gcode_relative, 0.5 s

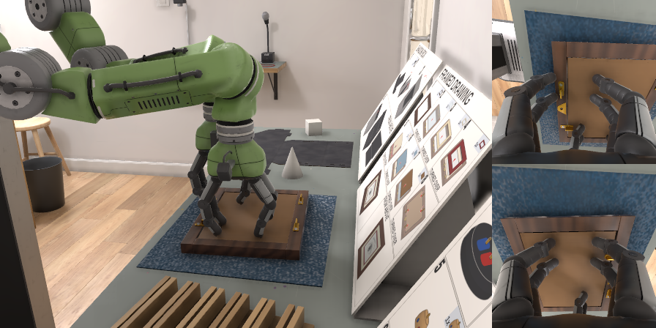R 515 -34 32, 0 0 -100, -100 -8 0, 54, tips 19 -35 147, 18 35 146, -18 35 146, -18 -34 146. L 450 83 36, 0 0 -100, 100 8 0, 54, tips 18 35 146, 18 -35 147, -18 -35 147, -18 35 147. Base. Camera 725 -709 383, -26 91 -33, 96 26 -4

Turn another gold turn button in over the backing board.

T1 G91 G1 X0.5 Y-0.2 Z-0.9
T1 M100 (ring) 0.0 -1.0 0.4
T2 G91 G1 X25.4 Y8.2 Z-1.0 A0.0 B0.0 C0.0 S53.8
